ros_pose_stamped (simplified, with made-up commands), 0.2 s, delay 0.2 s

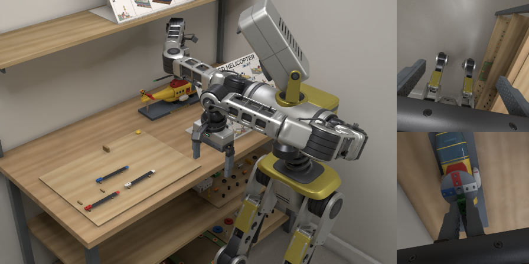R -148 -721 169, 0 0 -100, 8 100 0, 11. L 402 2 322, 0 0 -100, 0 -100 0, 110. Base. Camera 1305 817 1200, -61 -59 -54, -70 71 2
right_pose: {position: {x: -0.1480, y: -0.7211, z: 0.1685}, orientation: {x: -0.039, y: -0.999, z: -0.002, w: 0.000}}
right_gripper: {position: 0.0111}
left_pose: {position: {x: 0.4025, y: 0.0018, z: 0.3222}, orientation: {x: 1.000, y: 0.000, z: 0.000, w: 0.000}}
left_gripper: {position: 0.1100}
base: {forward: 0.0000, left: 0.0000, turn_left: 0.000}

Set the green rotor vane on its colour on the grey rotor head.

right_pose: {position: {x: -0.1471, y: -0.7222, z: 0.1634}, orientation: {x: -0.039, y: -0.999, z: -0.002, w: 0.000}}
right_gripper: {position: 0.0000}
left_pose: {position: {x: 0.4027, y: 0.0019, z: 0.3220}, orientation: {x: 1.000, y: 0.000, z: 0.000, w: 0.000}}
base: {forward: -0.0001, left: 0.0000, turn_left: 0.000}
